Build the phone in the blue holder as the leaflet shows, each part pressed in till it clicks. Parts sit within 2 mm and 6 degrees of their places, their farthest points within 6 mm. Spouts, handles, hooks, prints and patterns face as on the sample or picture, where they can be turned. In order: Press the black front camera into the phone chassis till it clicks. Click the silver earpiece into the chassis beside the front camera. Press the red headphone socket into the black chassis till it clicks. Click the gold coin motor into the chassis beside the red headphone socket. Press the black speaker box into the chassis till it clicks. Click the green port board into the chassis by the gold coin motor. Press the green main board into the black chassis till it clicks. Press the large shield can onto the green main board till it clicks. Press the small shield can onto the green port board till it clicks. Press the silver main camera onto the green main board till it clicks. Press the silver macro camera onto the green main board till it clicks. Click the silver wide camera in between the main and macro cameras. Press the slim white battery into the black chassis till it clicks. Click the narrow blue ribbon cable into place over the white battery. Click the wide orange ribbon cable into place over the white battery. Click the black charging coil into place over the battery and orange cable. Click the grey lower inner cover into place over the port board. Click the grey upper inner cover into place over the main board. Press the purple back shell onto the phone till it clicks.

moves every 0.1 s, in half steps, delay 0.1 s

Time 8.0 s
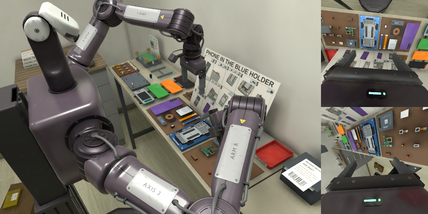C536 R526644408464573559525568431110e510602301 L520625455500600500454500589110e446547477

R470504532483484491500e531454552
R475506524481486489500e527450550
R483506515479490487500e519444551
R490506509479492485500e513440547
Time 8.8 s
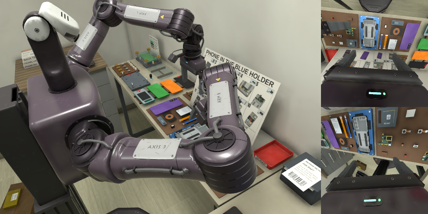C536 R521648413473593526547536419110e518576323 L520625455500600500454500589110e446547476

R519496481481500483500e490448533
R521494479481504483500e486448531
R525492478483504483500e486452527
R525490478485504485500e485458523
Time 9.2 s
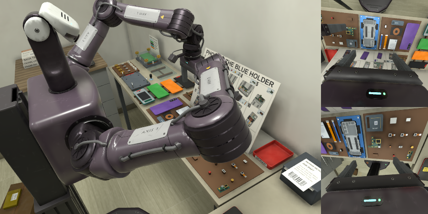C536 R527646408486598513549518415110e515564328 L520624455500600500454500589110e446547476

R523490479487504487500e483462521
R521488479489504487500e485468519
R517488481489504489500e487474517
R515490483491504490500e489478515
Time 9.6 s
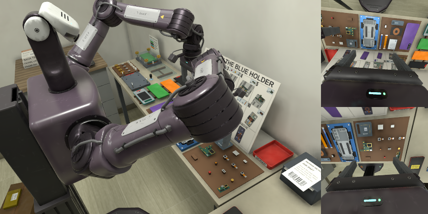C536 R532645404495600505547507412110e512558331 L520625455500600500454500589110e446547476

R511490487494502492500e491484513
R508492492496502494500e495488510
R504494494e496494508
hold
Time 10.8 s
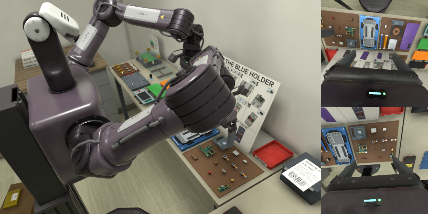C536 R534643401500600501546501411110e509554332 L520625455500600500454500589110e446548476

R496516500498500498460 L491508515500514500471
R494538498498500498460 L484518531500532500500
R492562496500500500460e530542502 L479528549500548500500
R492578496e536554500 L474536560500560500500
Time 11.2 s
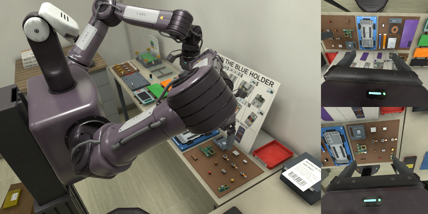C536 R534647401500600500546500411110e510556333 L518627458500600500465500594110e445548479

R492584494500500500500e536562504 L472542564500566500500
R492582494500500498460e530558506 L470544566500566500500
R492568496500500498460e524550507 L470546566500566500500e483522545
R494548496500502500460e518542505 L470548566500568498500e487538555
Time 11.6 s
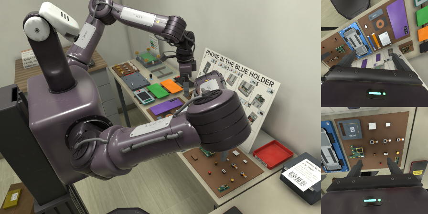C536 R532667400500600500546500411060e519570332 L512637474499600500519500598096e438549490

R496526498500502500461e510526503 L470552566500568500500e487544555
R496512500 L470554566500566500500e487542549
L472556564500566500500e487548549
R498500498 L472556562500566500500e489548543
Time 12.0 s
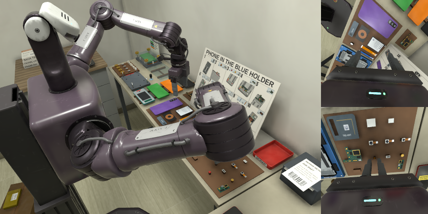C536 R532673400500600500545500411014e520574332 L506649488500600500565500576081e434559502

L477546551500554500500e490538531
L484534537502538500500e493528520
L489520521502522500500
L494508508500512500500
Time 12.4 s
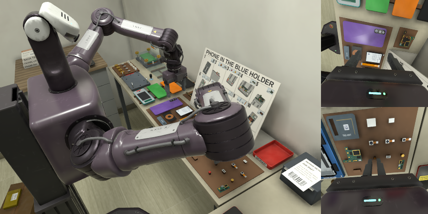C536 R532673400500600500545500411014e520574332 L502658498500600500587500550081e431565507

hold
hold
hold
hold
hold
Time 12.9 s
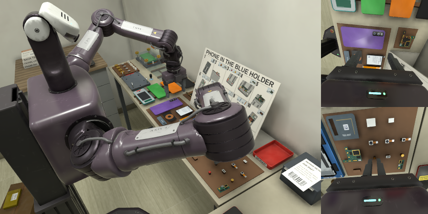C536 R532673399500600500545500411014e520574332 L502659499500600500589500545081e431565507

L496498498
R500498498
L496498498
hold
R498500498 L498498498
hold
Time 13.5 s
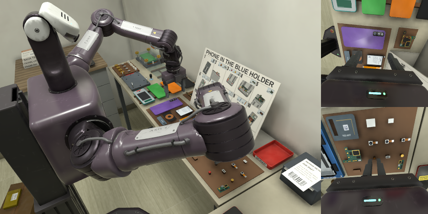C536 R532673399500600500545500411014e520574332 L502659499500600500589500546081e431565507

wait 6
R498506498
R496514498500498500500
R496516498
R498512500
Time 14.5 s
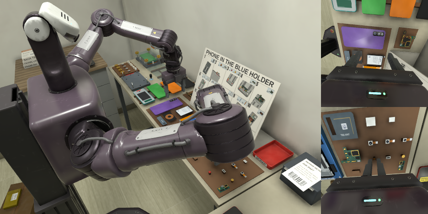C536 R532675399500600500546500411014e520575333 L502659499500600500589500546081e431565507

R498508500
R498504500
hold
hold
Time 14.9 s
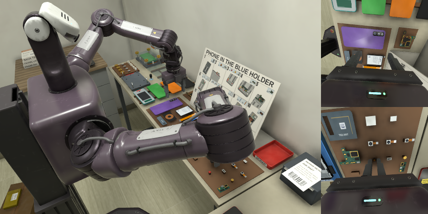C536 R532677399500600500546500411014e521576333 L502659499500600500589500546081e431565507

R498500498500500500486
hold
hold
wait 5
R498488500
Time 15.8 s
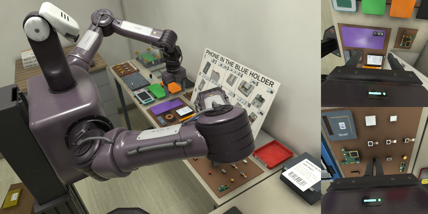C536 R532677399500600500546500411007e521576333 L502659499500600500589500546081e431565507

R498478502
R497480518
R498484538
R500486564
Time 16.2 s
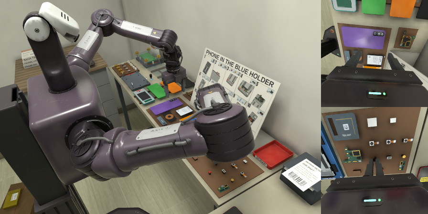C536 R532674401500600500546500411007e521575334 L501659499500600500589500546081e431565507

R501486582e505494582
R499488590e501494588
R499490590e497500588
R499494588e493508589
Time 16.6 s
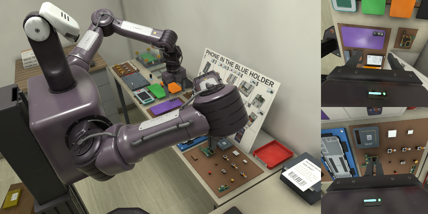C536 R533671420500600499546499411007e521573355 L502659499500600500589500546081e431565507

R499498588e487512589
R499504588e481516591
R499506584e477520588
R500506568e478520571
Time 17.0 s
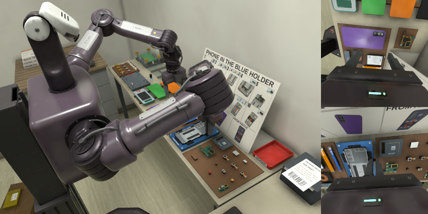C536 R533671438500600499546499411007e519575369 L501659499500600500589500546081e431565507

R499506548e481516553
R502504526
R501502510
hold
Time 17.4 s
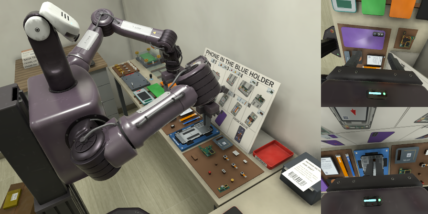C536 R533673450500600499546499411007e514578382 L501659500500600500589500546081e431565507

hold
R498498498
hold
hold
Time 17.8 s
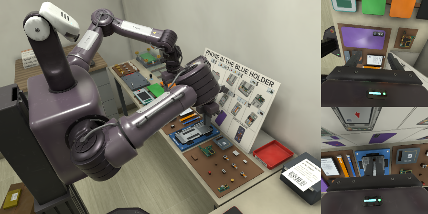C536 R533673451500600499546499411007e514578382 L501659499500600500589500545081e431565507

hold
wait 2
R500498494
hold
hold
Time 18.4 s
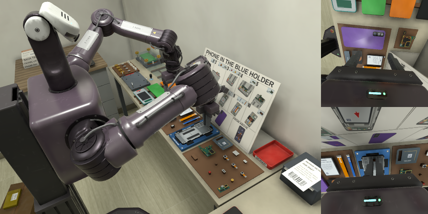C536 R533673450500600499546499411007e514578382 L501659500500600500589500546081e431565507

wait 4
R500506496
R500512498502502500500
R500514498
R500510496
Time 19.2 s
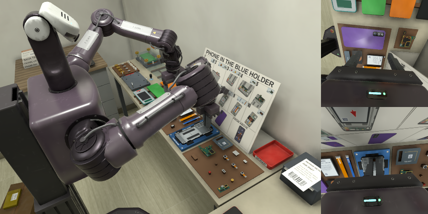C536 R533674450500600500545500411007e515580381 L501659499500600500589500546081e431565507

R500506496
R498504496
R498508496
R498514496
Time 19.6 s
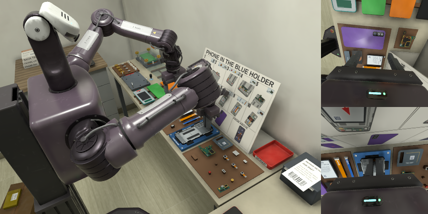C536 R533676450500600500545500411007e515580381 L501659499500600500589500546081e431565507

R500520496
R500526496
R500528496
hold
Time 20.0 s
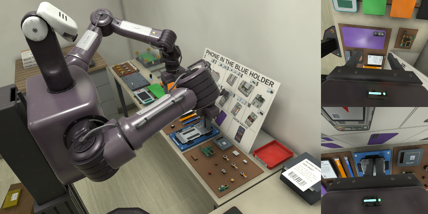C536 R533676450501600501545500411007e515581382 L501659499500600500589500546081e431565507

hold
hold
R500530496
R500532496
R500534496
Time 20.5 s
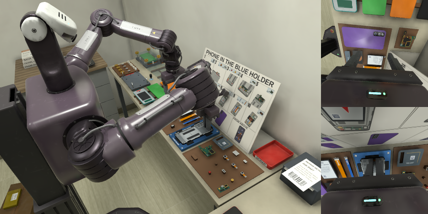C536 R533676450501600501545500411007e515581382 L501659499500600500589500546081e431565507

R500536496
R500538496
hold
hold
R498520496
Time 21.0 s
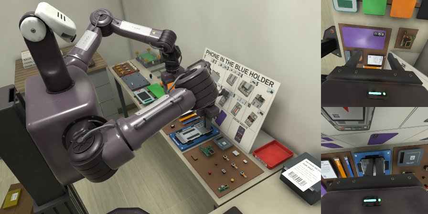C536 R533676450501600501545500411007e515581382 L501659499500600500589500546081e431565507

R498504496498498502510
R498500496498498500504
R498500496500500500500
hold
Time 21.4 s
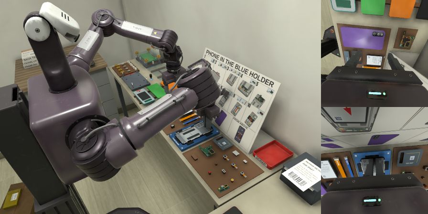C536 R533676450500600499546499411014e515581382 L502660500499600500589501546081e431565507

hold
hold
hold
R498494496
R498488496
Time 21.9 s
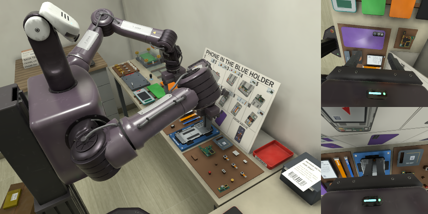C536 R533676450500600500545500411011e515581382 L501659500500600500589500546081e430565507

R500488498
hold
hold
hold
R498498496500500500489
